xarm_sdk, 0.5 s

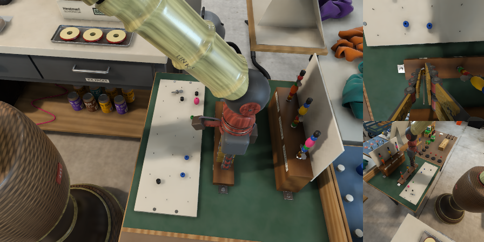R 674 -82 40, 0 0 -100, 26 97 0, 9. Camera 514 -365 665, 9 57 -82, 99 -16 -1
arm.set_servo_cartesian([674.4, -82.1, 40.2, -180.0, 0.1, 164.9])
arm.set_gripper_position(58)

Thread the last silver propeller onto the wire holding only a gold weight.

arm.set_servo_cartesian([674.1, -82.1, 40.4, -180.0, 0.2, 164.9])
arm.set_gripper_position(143)
